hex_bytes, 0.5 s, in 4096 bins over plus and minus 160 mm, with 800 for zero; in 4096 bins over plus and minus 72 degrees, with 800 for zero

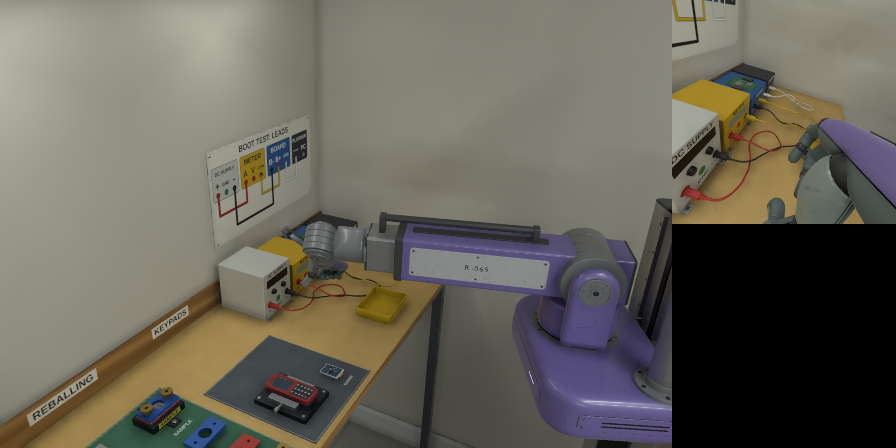R -50 684 1179, -35 91 24, 56 0 83, 23, tips 17 19 106, 17 77 105, 7 36 87, -8 31 78, -18 32 71. Base. Camera 845, 0 41 91, 100 0 0

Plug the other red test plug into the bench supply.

done
